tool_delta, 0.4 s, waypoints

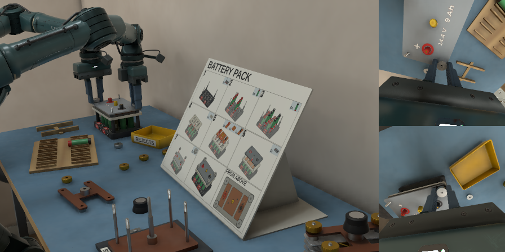R -182 389 1517, 0 100 0, 43 0 -90, 23. L -323 388 1611, 0 100 0, -84 0 -55, 23. Base. Camera 485, -2 29 96, 100 5 0

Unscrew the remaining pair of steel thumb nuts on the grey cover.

R499500500500499387477 L500500500500500387477 B500500500
